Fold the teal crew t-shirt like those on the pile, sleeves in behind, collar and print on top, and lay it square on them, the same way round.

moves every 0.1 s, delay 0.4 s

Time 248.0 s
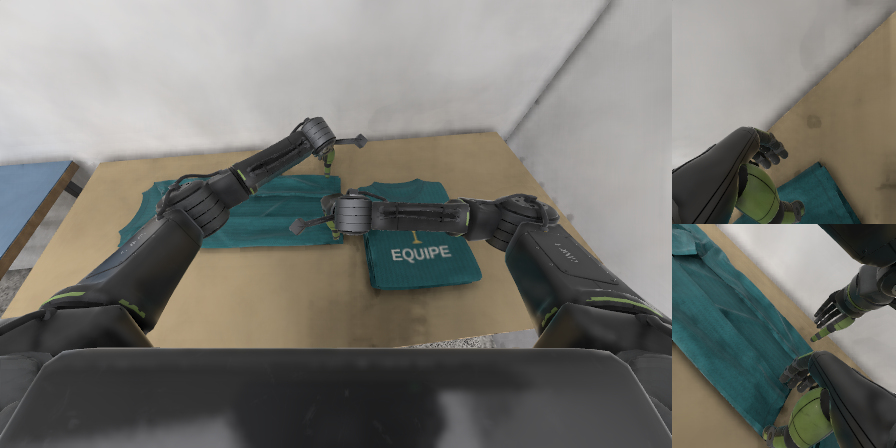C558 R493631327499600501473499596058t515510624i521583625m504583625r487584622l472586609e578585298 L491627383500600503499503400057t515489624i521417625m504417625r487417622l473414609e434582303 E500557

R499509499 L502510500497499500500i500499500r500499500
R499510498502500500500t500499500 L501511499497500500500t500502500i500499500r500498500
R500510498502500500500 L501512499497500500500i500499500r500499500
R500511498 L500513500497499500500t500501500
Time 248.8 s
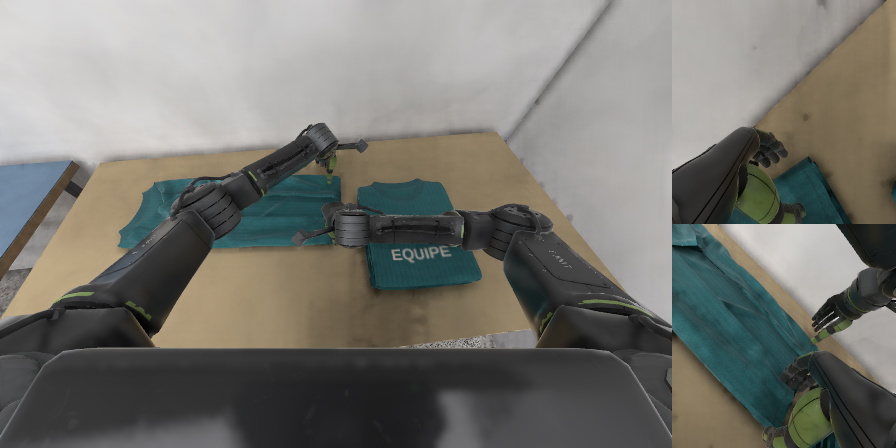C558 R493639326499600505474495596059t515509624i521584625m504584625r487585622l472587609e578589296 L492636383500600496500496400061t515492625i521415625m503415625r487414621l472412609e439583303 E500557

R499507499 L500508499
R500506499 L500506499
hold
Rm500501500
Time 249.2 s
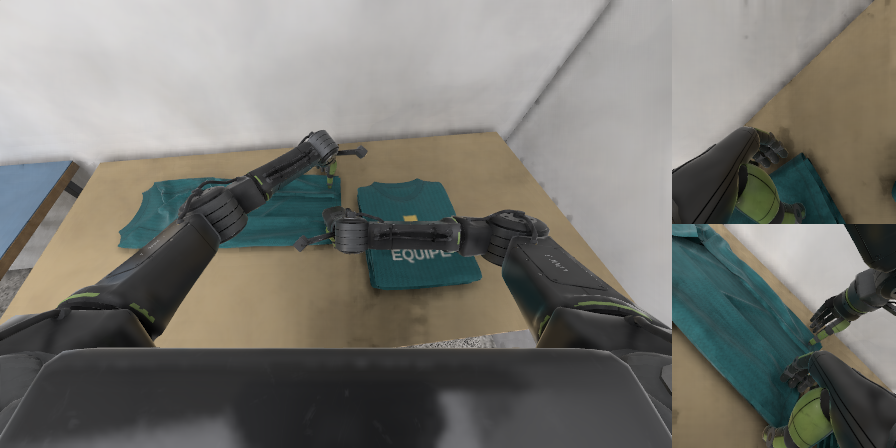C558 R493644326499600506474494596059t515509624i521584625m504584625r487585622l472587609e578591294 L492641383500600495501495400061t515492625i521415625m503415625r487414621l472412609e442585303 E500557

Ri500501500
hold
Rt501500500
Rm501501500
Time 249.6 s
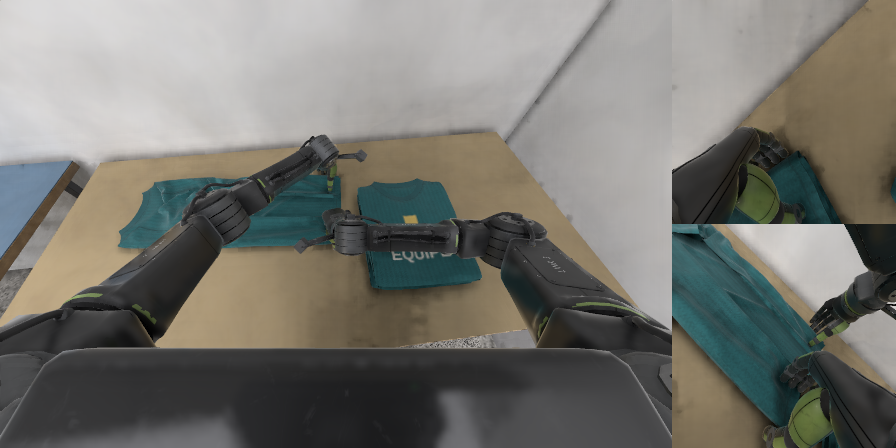C558 R493645326499600506474494596060t515509624i521584625m504584625r487585622l472587609e578592294 L492644384500600495501495400061t515492625i521415625m503415625r487414621l472412609e443586302 E500557

L499500499
hold
R500501500t501504500i500498500m500499500r500494500l500494500 L499501498t500497500i500502500m501501500r500506500l500506500
R500501501t501509500i500495500m500498500e500497502 Lt501491500i500505500m501502500
Rt501517499i500492500m500496500 L500501497t501483499i500509500m500505500
R499501502t502526496i500487499m500493499r500497500l500498500 L500500496t502474496i499514499m500508499r500503500l500502500
Rt501521496i500487499m500492499r500496500l500496500 L499500496t502472494i499516498m500510499r500505500l500504500
R500500501499500500500t500508499i500491499m500492500r500493500l500493500 L499500497t501482495i500513498m500510499r500508500l500508500
R500500500t499499501m500494500r500492500l500492500 L500499497t500494498i500506499m500506500l500506500
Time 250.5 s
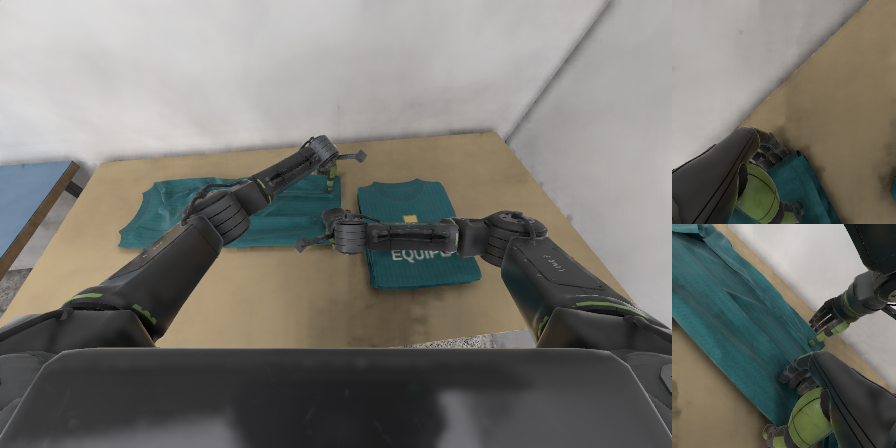C558 R493645327499600506474494596054t515513624i521581625m504583625r487580622l472581609e578592294 L492644384500600495501495400055t515487625i521417625m504416625r487420622l473418610e443586302 E500557

R500501500t499496502m500495500r500492500l500493500 L500499497t499508502i500498500m500501500r500502500l500502500
R499501500t499496501r500496500 L500499496t499516504i500494501m500498501r500499500l500499500
R499500501t499494502i500501501m500499501r500500499l501501500 L500499496t499517504i501493502r500498500l500498500
R500500501t499493501i500502501m500499501r500502500 L499499497t499512503i501497501m500501501r500501500l500501500
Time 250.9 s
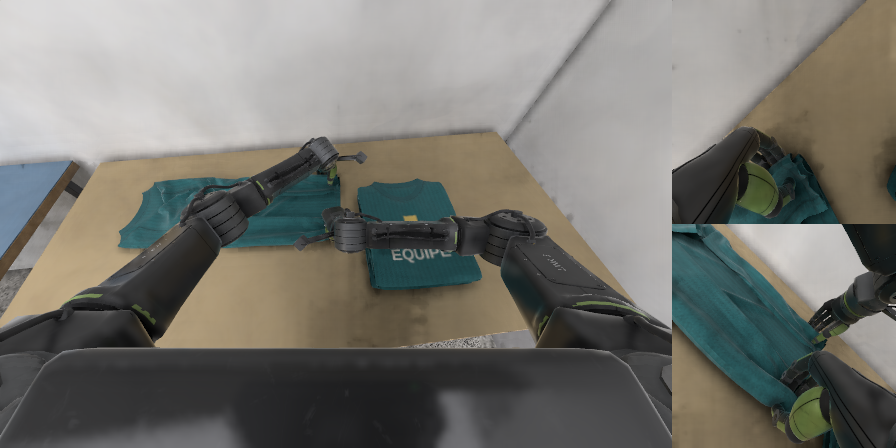C558 R493645328499600506474494596023t516534621i521570625m504575624r487574622l472575609e577591294 L492644382500600495501495400015t517461620i521434624m504428624r487426622l473424609e442586302 E500557

R500501501t500493501i500503501r500503500l500503500 L499500497t499508502
R500501501t500501500i500501500m500501500r500497500l500496500 L499500496t500497500i500502500m500501500r500506500l500506500
R499501501499500500500t501508499i500498500m499500500 Lt501485497i499507499m500502499
R499501502t501517496i500494499m500498499 L500500497t502475493i499512497m500505498r500504500l500504500
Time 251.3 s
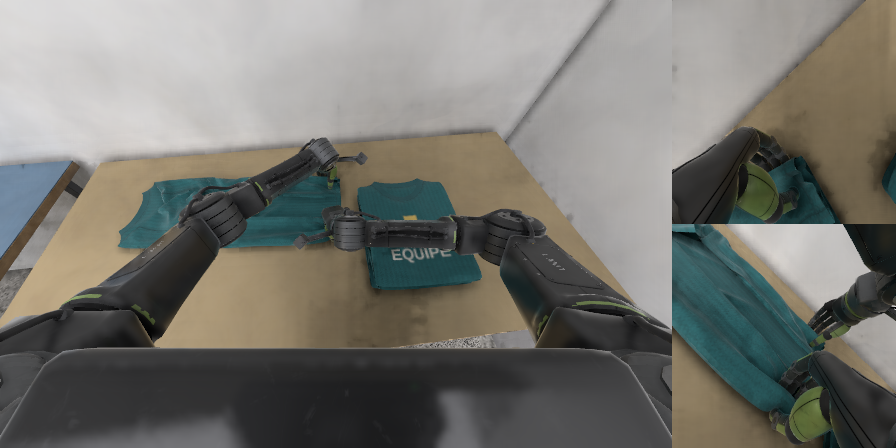C558 R493646329499600506474494596026t515528624i521568625m504571625r487569621l472571609e577591295 L493644381500600495500495400033t515475624i521428625m504427625r487426622l473424610e441587302 E500557

Rt502523492i500490497m500495499 L500500497t503473491i499513497m500507498r500503500l500503500
R500500501499500499500t502522492i500489497m500495499r500498500l500499500 L500500497i500510497m500507498r500503500l500503500
R499500501i500491498m500495500r500498500l500498500 L500499497i500508498m500506499r500504500l500504500
R499500501i499491498r500497500l500497500 L500499496t501491497i500509498r500504500l500504500
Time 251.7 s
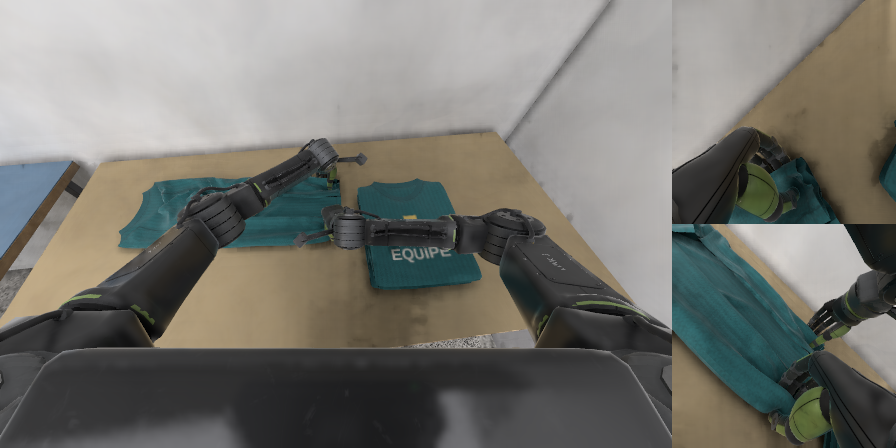C558 R492646330498600505474494596023t516530623i521567624m504569624r487567621l473569609e577591295 L492644381500600495501495400023t515470623i521433625m504430625r487432622l473430610e440587301 E500557

R500500501t501512495i499490497m500496499r500497500l500497500 L500499496t501490496m500504499
R500501501t501514494i499489497m500495499r500497500l500497500 L500499497t501489496i500511497m500505499r500503500l500503500
R500501501499500500500i500489497 L499499497t501488495r500503500l500503500
R500500502r500498500l500498500 L499499497i499512496m500505499r500503500
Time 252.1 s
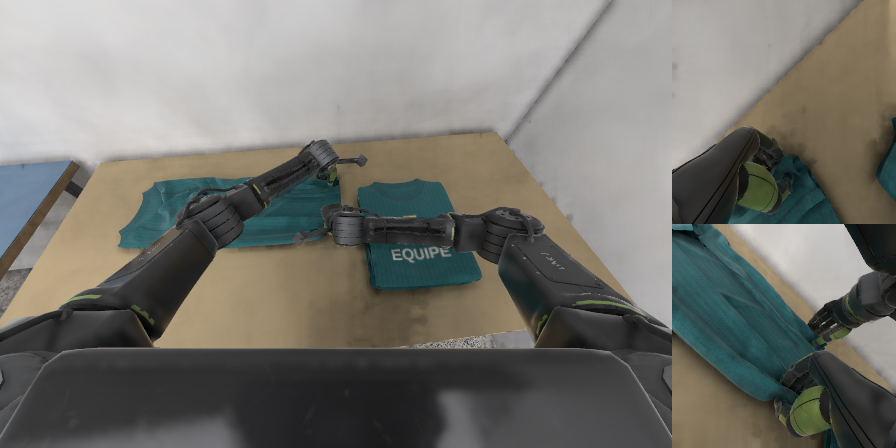C558 R492646330499600505473495596004t517544620i521562624m504565624r487565621l472567609e576591295 L492644379500600495501495400003t517455619i521438623m504436623r487435622l473434610e439588301 E500557

R500501502t502515493i500488496m500496499r500498500l500498500 L500499497t501487494i499513496m500506498r500503500l500502500
hold
R500501500t501516493m500496499 Ll500501500
Rr500499500l500499500 Lt501486494i500514496m501506499r500502500l500501500
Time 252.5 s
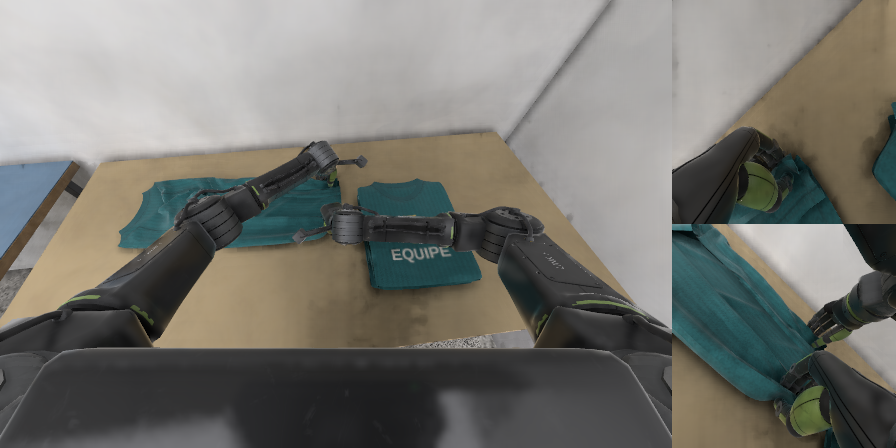C558 R492646331499600504473496596003t516544620i521561624m504562624r487562621l472563609e576591296 L492644378500600495501495400002t517455620i521438624m504437624r487439622l473438610e438588301 E500557

hold
Ri500487496m501496499 Ll500501500
Lt501484493i499515495m500507498r500502500l500502500
Rr500499500
R500501499t501517493i499487496l500499500 Lm500507497
Rm500495499 Lt501483492i499516494r500502499l500502500
Rt501518492r500499500
R500501499i499486495r500498500l500499500
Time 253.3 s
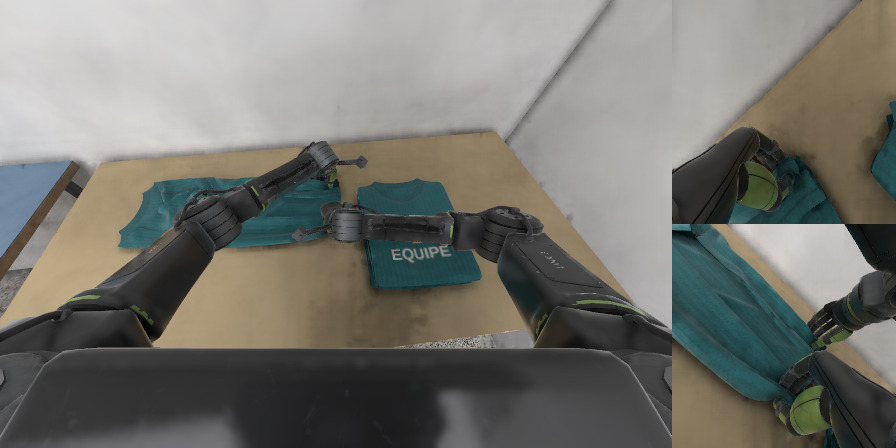C558 R492646332499600504473496596002t517543621i521561624m504561624r487559621l472561609e576590296 L492644378500600495501495400001t517455621i521439625m504440625r487443622l473441610e438589301 E500557

Rt501519491i499485495m500494498
Rl500499500
hold
R500500499 L499499498
R500495499r500499500l500499500 L499494498500500499500
R499489499500500499500 L498488499501500498500
R498484499501501498500 L498482499503500497500e489495502
R497480498502501498500 L497479498503499497500
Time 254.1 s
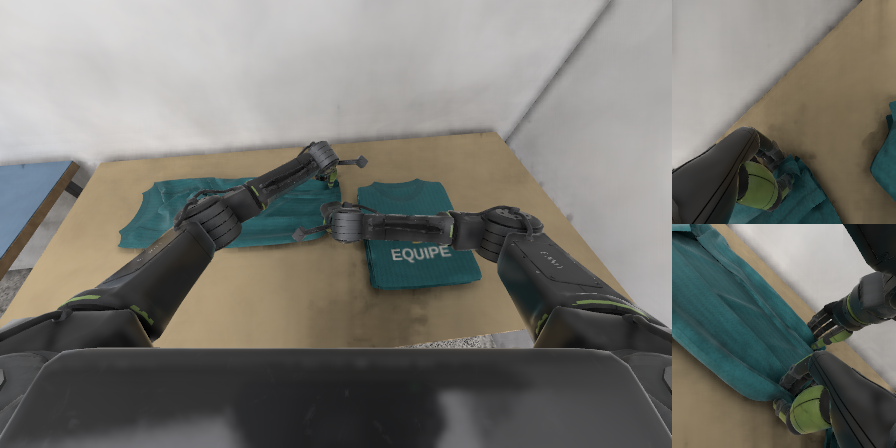C558 R492645332499600504473496596002t517543622i521561625m504560625r487557621l472559609e576590296 L492644378500600495500495400001t517455621i520439625m504440625r487444622l473443610e438588301 E500557

R496478498502500498500 L496477498503499497500
R495476498502500498500e493488509 L496476498503500497500
R493475498502500498500 L495475499503500497500
R493475499502500497500i499484494 L493474499503499497500
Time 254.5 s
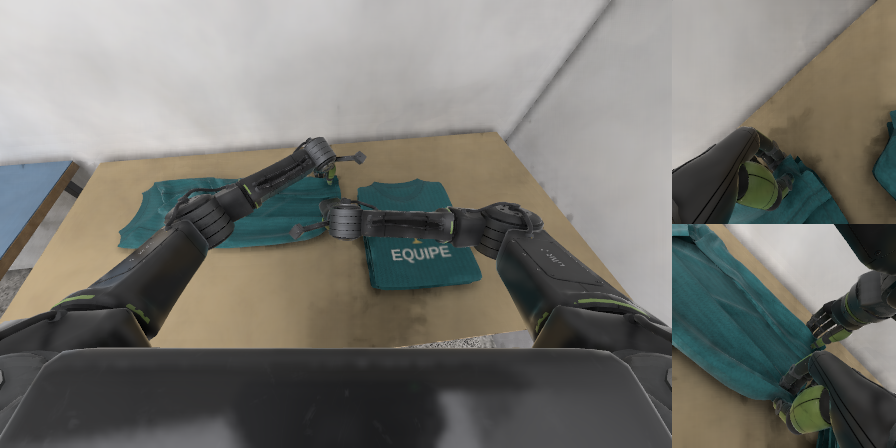C558 R491641332501600505474496596002t517544622i521561625m504560625r487556621l472558609e575589296 L492639378503600498501498400001t517455621i520439625m504440625r487444621l473443610e434588300 E500557

R492474498502499497500 L492474498503499496500
R491473498502499497500 L491474498503499495500t501483492
R490473498503499497500t502519491 L490473498503499495500
R489474498503498497500e485486509 L489473498503500495500
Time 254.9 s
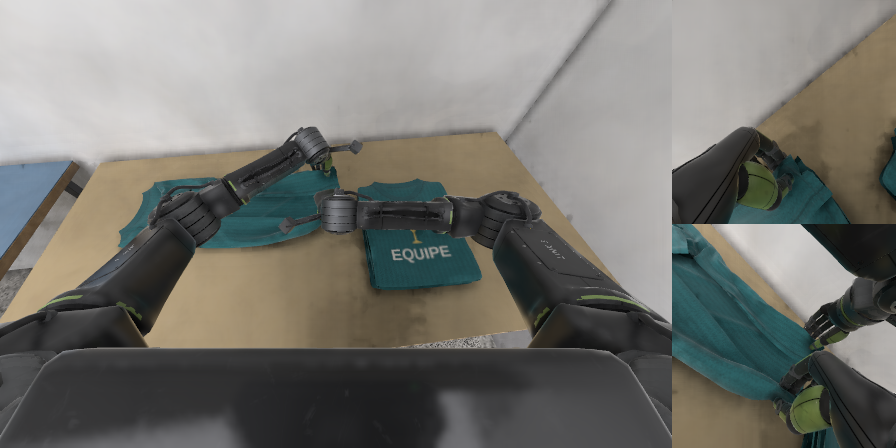C558 R489631331504600508474493596002t517544622i521561625m504560625r487556621l472558609e572585300 L490629377507600502501502400001t517455621i520439625m504440625r487444621l473443610e429586300 E500557

R488475498503498497500e484484509 L488475499503500495500e482493498
R487475498503499497500 L487476499503499495500
R486477498503499497500 L486477498503499496500
R487479498502499497500m500494497 L487479498502500496500
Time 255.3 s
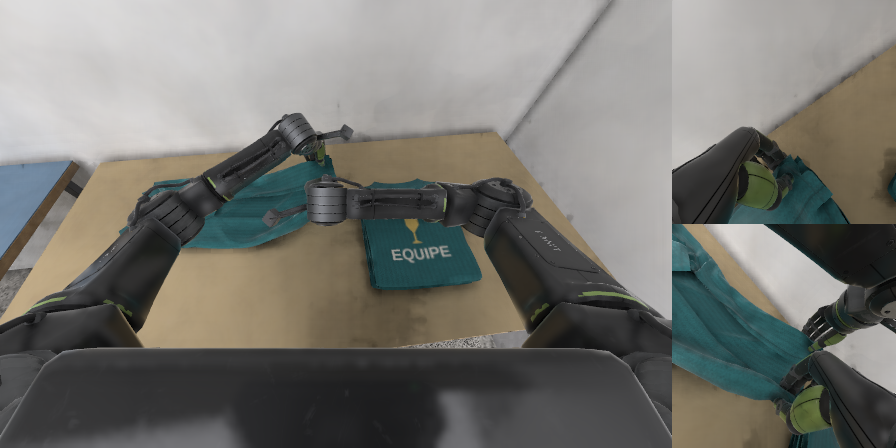C558 R485619331508599512472491596002t516544621i520561625m504560625r487556621l472558609e567580304 L486617377514599507503507400001t517455621i520439626m504440625r487444621l473443610e422584300 E500557

R488481498502499498500 L488481498502500496500
R489483498502499498500r500499500 L489483498502500497500
R490485498502499498500 L490486498502500497500
R491488498502499499500 L492488499
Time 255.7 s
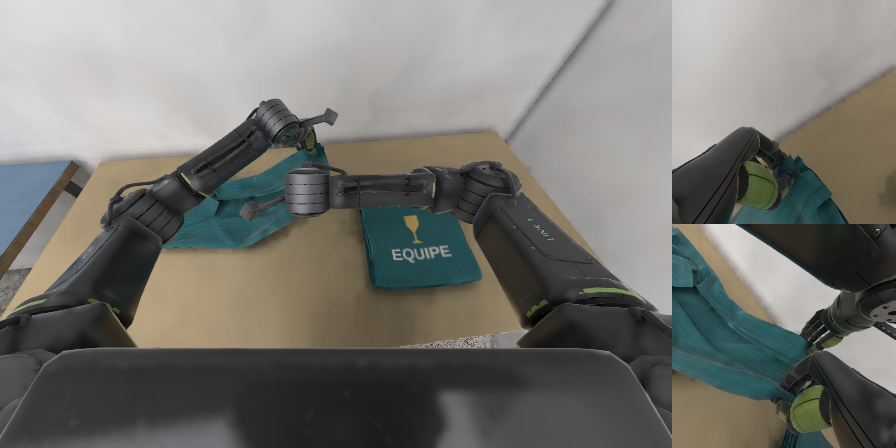C558 R480609331512598516469488594002t516544621i520561625m504561625r487556621l472558609e559574307 L481607377521597512504511401001t517455621i520439626m504440625r487444621l473443610e414582298 E500557

R496493499 L495493499500500499500
L500496499
hold
hold
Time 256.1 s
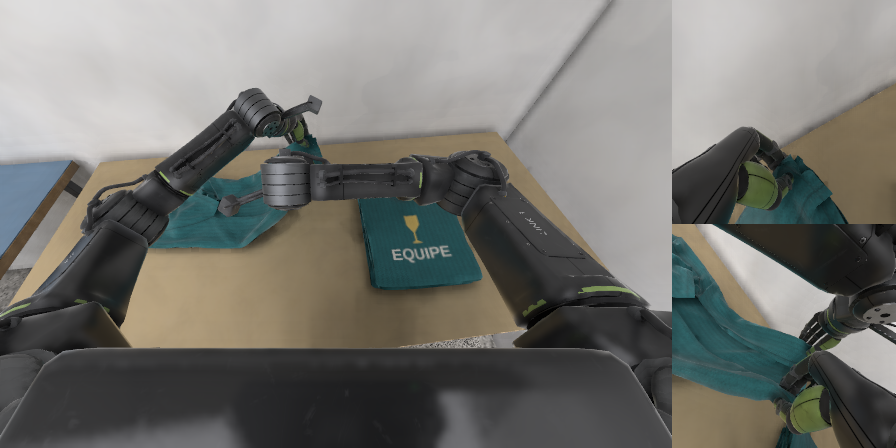C558 R475602331515597519468487594002t516544621i520561625m503560624r487556621l472558609e552570309 L476601377526595514505514401001t517455621i520439626m504440625r487444621l473443610e409580296 E500557

hold
hold
hold
R502499499 L502499499
